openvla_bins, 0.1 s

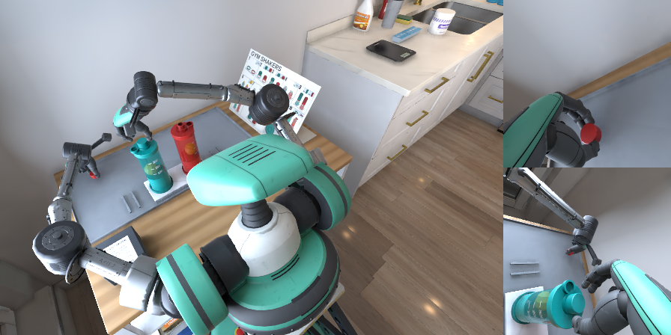R -345 -94 784, 6 45 89, -99 -8 11, 44, tips 15 17 124, 23 76 125, 6 76 125, -10 41 64, -21 40 59. L -607 21 986, 2 65 76, 80 45 -41, 24, tips 16 -28 124, 24 -67 125, 6 -67 125, -10 -40 59, -21 -39 54. Base. Camera 786, -2 -66 -75

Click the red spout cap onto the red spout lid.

128 126 125 128 128 128 116 128 128 128 128 128 128 128 128 128 128 128 128 128 128 128 128 126 125 128 128 128 25 128 128 128 128 128 128 128 128 128 128 128 128 128 128 128 128 128 128
